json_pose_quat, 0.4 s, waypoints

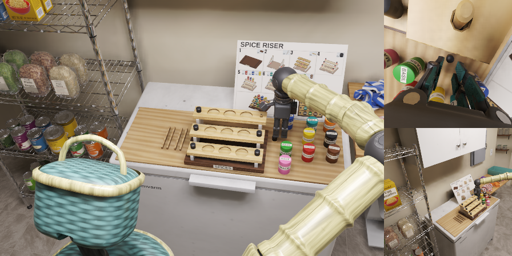R 784 -405 64, 0 -1 -100, 99 -11 0, 29. Camera -277 -271 1077, 72 14 -68, 11 -99 -8
{"arm": {"position": [0.784, -0.405, 0.064], "rotation": [0.002, 0.744, 0.668, -0.002], "gripper": 0.029}}

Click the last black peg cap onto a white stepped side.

{"arm": {"position": [0.785, -0.404, 0.030], "rotation": [0.001, 0.747, 0.664, -0.003]}}
